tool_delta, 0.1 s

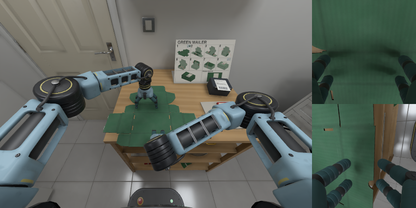R 10 475 196, 0 89 46, 0 46 -89, 40, tips 19 -28 132, 19 29 132, -19 28 131, -19 -28 131. L -57 475 436, 0 100 0, 100 0 0, 104, tips 19 61 132, 19 -60 131, -19 -60 131, -19 61 131. Base. Head 0 47. Camera 502, 0 73 68, 100 0 0

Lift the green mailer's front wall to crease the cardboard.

R501507513501500500501i500500500m500501500r500499500 L500501518500500500501i500500500m500499500r500500500 B500500500 E501500
